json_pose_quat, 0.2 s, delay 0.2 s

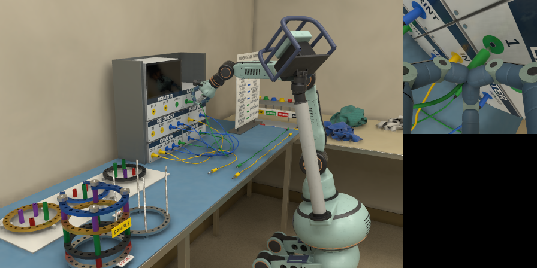R 582 53 233, 73 -1 -68, 31 -89 34, 1, tips 0 -9 133, 5 3 130, -8 6 133. Base. Camera -363 1648 606, 47 -84 -28, -87 -49 0
{"arm": {"position": [0.582, 0.053, 0.233], "rotation": [0.096, 0.892, 0.214, 0.386], "gripper": 0.001, "thumb": [0.000, -0.009, 0.133], "index": [0.005, 0.003, 0.130], "middle": [-0.008, 0.006, 0.133]}, "base": [0.000, 0.000, 0.000]}

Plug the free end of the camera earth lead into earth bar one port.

{"arm": {"rotation": [0.098, 0.891, 0.214, 0.387], "gripper": 0.000, "thumb": [0.000, -0.001, 0.128], "index": [-0.002, -0.001, 0.125], "middle": [0.003, -0.002, 0.124]}}
